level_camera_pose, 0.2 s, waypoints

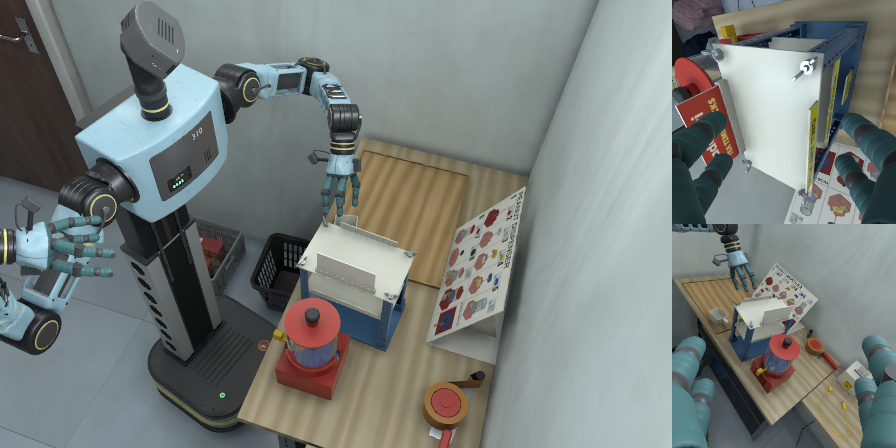R -406 857 631, 85 41 33, 48 -33 -82, 112, tips 19 -66 131, 19 66 131, -19 66 131, -19 -66 131. L 33 1144 975, -1 83 -56, 41 52 75, 84, tips 18 50 131, 19 -50 131, -19 -50 131, -19 50 131. Base. Camera 1480, 1 78 62, 100 -2 0
R398714408585541533548467418112t500500500i500500500m500500500r500500500 L508786494499583444541552575084t500500500i500500500m500500500r500500500 B500500500

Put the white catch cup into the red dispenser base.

R398714407585541534548468418112 L511794507498581441505559581084 B500501500
